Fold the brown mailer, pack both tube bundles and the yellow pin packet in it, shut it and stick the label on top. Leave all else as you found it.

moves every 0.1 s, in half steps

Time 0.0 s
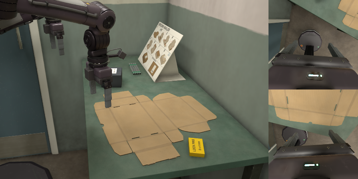C525 R472600444500600500553500415110e426508392 L415579523500600500553500415110e332558536

R498498501 L498498501
R497492499 L498494501
R497480499e501484502 L497480499e504482498
R498464501e501468502 L496464500e502464499
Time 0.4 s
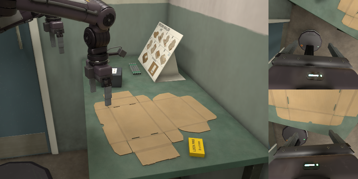C525 R472597444500600500553500415110e426506392 L415576523500600500553500415110e332557536

R496450502e501458502 L496452500e504456500
R496446500e501458502 L496450502e507458501
R498450501e501460502 L498452501e506458499
R498458501e502464504 L498458501e504458498
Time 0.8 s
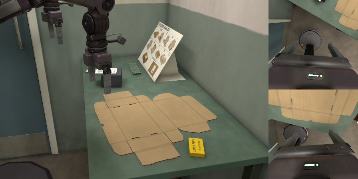C525 R472586444500600500553500415110e426496392 L415566523500600500553500415110e333547536

R496460502e502464504 L496460502e502458499
R496462500e502464504 L496462502e502458499
R496472500e500468504 L496472500e498460501
hold
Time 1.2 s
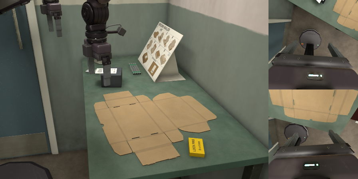C525 R472580444500600500553500415110e426488392 L415559523500600500553500415110e332538536

R498496501
hold
R498496501
hold
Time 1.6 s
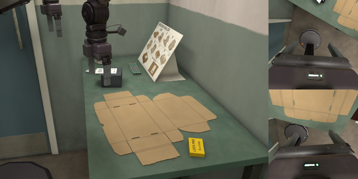C525 R472580444500600500553500415110e426488392 L415559523500600500553500415110e332538536

hold
B504498497
B511494492
B519489486
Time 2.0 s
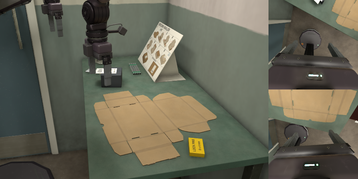C525 R473579442500600500552500414110e427488391 L418559522500600500552500414110e335538536

B525485480
B531481475
B536478472
B541475468
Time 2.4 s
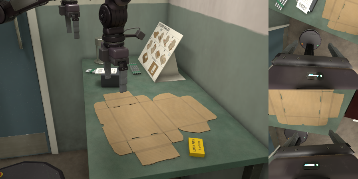C525 R488580431500600500545500410110e436488385 L439559515500600500545500411110e354538536

B545473465
B548471462
B550470461
B551469460
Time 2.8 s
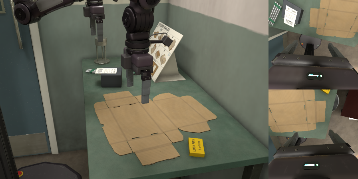C525 R506580413500600500534500406110e448488373 L467559502500600500534500406110e384538533

B551469459
B550469460
B548470462
B545472464
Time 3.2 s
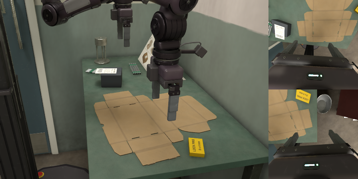C525 R522580392500600500522500402110e460487359 L495559485500600500522500402110e416538526

B541475467
B537478471
L496498505 B532481475
B526485479
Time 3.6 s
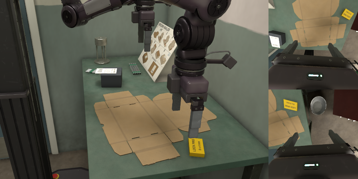C525 R532580376500600500514500401110e467487348 L513559471500600500514500401110e439538518

B520489484
B513492490
B506496496
hold
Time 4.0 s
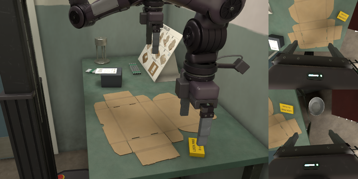C525 R535580371500600500511500401110e470487343 L518559466500600500511500401110e447538514

hold
hold
hold
hold
